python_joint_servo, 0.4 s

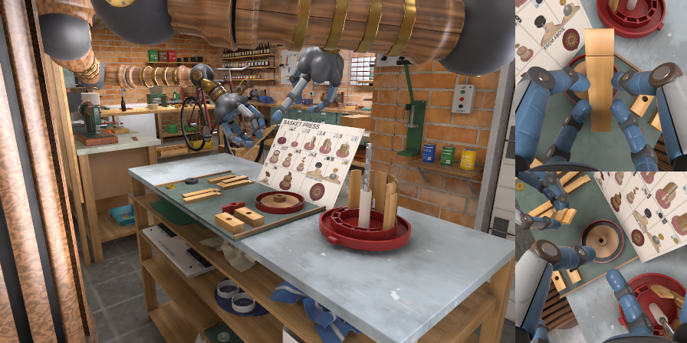R joints 47 82 -78 117 -89 69 -33, 650 -23 362, 16 56 -81, 24 -82 -52, 27, tips 0 -24 178, 146 0 157, 0 24 179, -144 0 160. L joints 73 79 -99 129 -98 46 -47, 600 154 241, 31 -62 -72, -29 -79 55, 39, tips 0 30 177, 29 -3 177, 3 -29 176, -29 2 177. Torso joints 471. Base. Camera -117 -721 439, 61 74 -27, 77 -64 -2
right.servo_j([0.820, 1.425, -1.359, 2.036, -1.557, 1.205, -0.571])
right.gripper.move(0.027)
right.move_thumb(0.000, -0.024, 0.178)
right.move_index(0.146, 0.000, 0.157)
right.move_middle(0.000, 0.024, 0.179)
right.move_ring(-0.144, 0.000, 0.160)
left.servo_j([1.280, 1.385, -1.729, 2.252, -1.711, 0.806, -0.816])
left.gripper.move(0.039)
left.move_thumb(0.000, 0.030, 0.177)
left.move_index(0.029, -0.003, 0.177)
left.move_middle(0.003, -0.029, 0.176)
left.move_ring(-0.029, 0.002, 0.177)
torso.move(0.471)
base.move(0.000, 0.000, 0.000)

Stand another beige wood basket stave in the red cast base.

right.servo_j([0.744, 1.372, -1.357, 2.028, -1.492, 1.176, -0.710])
right.gripper.move(0.028)
right.move_index(0.145, 0.000, 0.158)
right.move_ring(-0.146, 0.000, 0.157)
left.servo_j([1.284, 1.311, -1.726, 2.327, -1.799, 0.701, -0.883])
left.gripper.move(0.024)
left.move_thumb(0.001, 0.020, 0.173)
left.move_index(0.016, 0.010, 0.170)
left.move_middle(-0.008, -0.017, 0.171)
left.move_ring(-0.016, -0.010, 0.171)
